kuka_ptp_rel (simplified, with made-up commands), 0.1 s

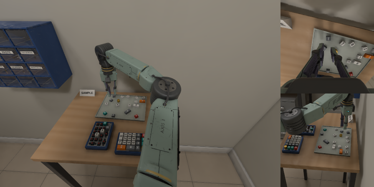R joints 26 99 -83 71 -83 100 -137, 830 107 64, -1 0 -100, 5 -100 0, 21. Torso joints 569. Base. Camera 242 -8 510, 78 -7 -62, -10 -100 0

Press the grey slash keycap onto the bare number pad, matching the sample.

PTP_REL {A1 -1.00, A2 -0.37, A3 -0.44, A4 -2.25, A5 -0.22, A6 -0.05, A7 -1.75}
